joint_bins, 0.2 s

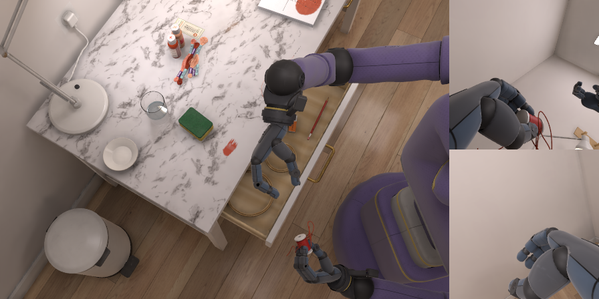R joints 70 26 -24 94 82 -77 65, 568 -98 1191, -24 89 -39, 97 19 -16, 29, tips 17 19 106, 26 63 107, 7 63 107. L joints 19 3 -29 82 -2 32 97, 532 8 956, 24 -89 38, -84 -39 -38, 8, tips 19 -27 105, 26 -50 106, 7 -50 106. Torso joints 311. Camera 675 90 1976, -2 -34 -94, -97 25 -7

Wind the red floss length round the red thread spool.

109 131 130 127 128 137 110 89 128 128 128 128 128 128 128 128 128 128 129 128 136 129 120 128 0 128 128 128 128 128 128 128 128 128 128
